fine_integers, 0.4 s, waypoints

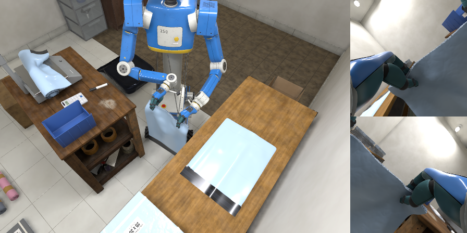R 493 -74 817, 54 -38 -75, 62 -42 66, 8, tips 15 27 125, 22 50 126, 8 49 126. L 612 101 820, 55 -37 -74, -61 42 -67, 8, tips 18 -26 126, 22 -48 125, 7 -49 126. Base. Camera 1324 123 1967, -56 -4 -83, -8 100 1
49289,-7365,81706,21789,11499,4303,757,1531,2713,12538,2187,4999,12558,806,4942,12586,61206,10144,81983,-12373,23485,-8943,757,1762,-2641,12602,2173,-4847,12509,700,-4948,12596,0,0,0

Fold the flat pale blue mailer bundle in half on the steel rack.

50054,-7975,91300,21801,11567,4338,0,1831,6372,11090,1820,2785,11475,459,3822,11932,62081,9498,91614,-12386,23515,-8862,0,1860,-6583,11058,1859,-2702,11358,491,-3855,11962,-8,1,3
